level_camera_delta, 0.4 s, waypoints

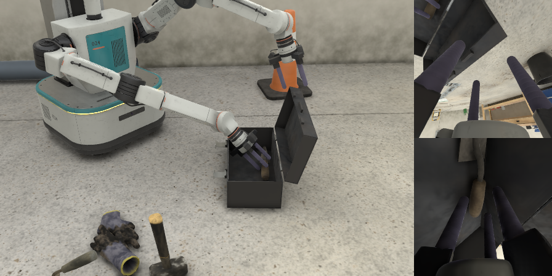R 210 975 1438, 69 68 -24, 59 -34 73, 54. L 340 661 1541, 33 93 -12, 54 -9 83, 90. Camera 1023, -1 51 86, 100 3 0

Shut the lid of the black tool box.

R500487500500500500513 L500500500
